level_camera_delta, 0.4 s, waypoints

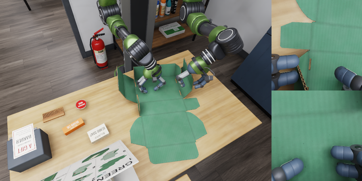R 84 674 462, -2 93 -36, -99 -7 -13, 36, tips 0 -25 125, 12 25 130, -12 31 127. L 245 571 419, -12 98 -17, -98 -14 -13, 44, tips 0 31 130, 12 -30 130, -12 -30 131. Base. Camera 1517, 1 82 57, 100 -1 0

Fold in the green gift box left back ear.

R497517501501500501501t500500503i500500500m500497503 L553582471516503502499t500500500i500500500m500501500 B500500500
